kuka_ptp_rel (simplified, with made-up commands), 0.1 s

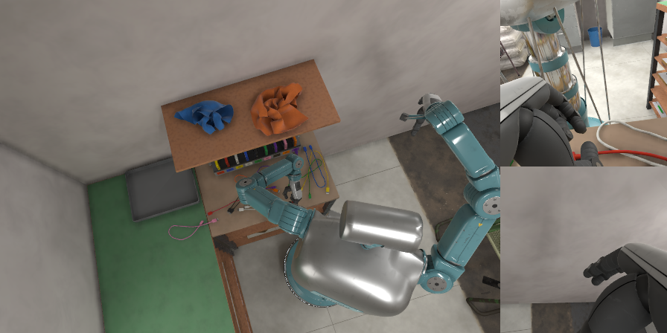R joints 136 6 -80 62 -90 102 -124, 472 -23 654, 0 0 -100, 100 0 0, 96, tips 15 -12 123, 21 106 124, 4 106 125. L joints 19 53 -46 97 87 -100 -81, 194 312 41, -42 27 -86, 55 84 0, 6, tips 18 -32 107, 18 -62 108, 6 -43 74. Torso joints 408. Base. Camera -167 205 1653, 27 21 -94, 39 -92 -9

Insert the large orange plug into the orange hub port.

L: PTP_REL {A1 -2.44, A2 2.32, A3 2.74, A4 -0.46, A5 2.99, A6 3.61, A7 1.85}
L: GRIP(9.4)
L: SET_thumb({thumb_x -0.5, thumb_y 2.0, thumb_z 0.0})
L: SET_index({index_x -0.5, index_y -2.2, index_z 0.0})
